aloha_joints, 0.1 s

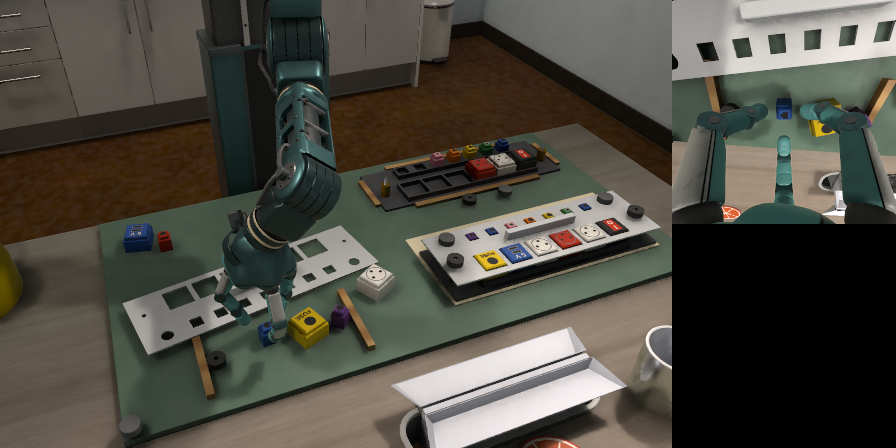R joints 17 9 72 -39 -88 -78, 374 -163 815, 0 0 -100, 43 90 0, 45, tips 0 -31 152, 27 15 153, -27 16 153. Torso joints 821. Base. Camera 984 -298 1457, -74 30 -61, 38 93 -1
[0.300, 0.155, 1.249, -0.688, -1.538, -1.353, 0.31, 0.000, -0.031, 0.152, 0.027, 0.015, 0.153, -0.027, 0.016, 0.153, 0.821, 0.000, 0.000, 0.000]

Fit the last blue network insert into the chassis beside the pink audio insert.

[0.296, 0.167, 1.197, -0.690, -1.504, -1.332, 0.22, 0.000, -0.022, 0.152, 0.019, 0.011, 0.153, -0.020, 0.011, 0.153, 0.821, 0.000, 0.000, 0.000]
